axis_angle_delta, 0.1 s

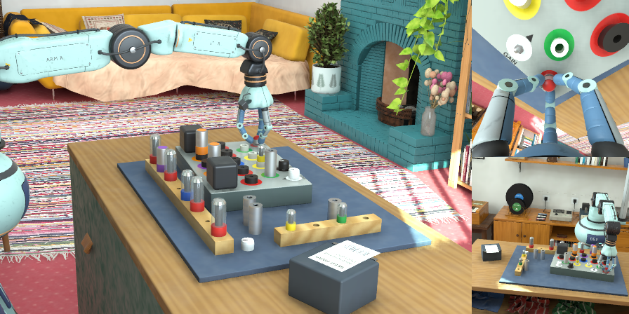R 718 12 84, 4 -1 -100, -26 97 -2, 19, tips 0 -19 146, 14 6 146, -15 8 145. Base. Camera -61 -1744 646, 36 88 -31, 93 -37 1

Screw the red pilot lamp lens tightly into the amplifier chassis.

position: 0.3 0.1 -0.2; rotation: 0.42 0.85 0.32 0.3; gripper: 0.3; thumb: 0.0 1.2 -0.6; index: -0.9 -0.8 -0.5; middle: 0.6 -0.8 -0.4
base: 0.0 0.0 0.0
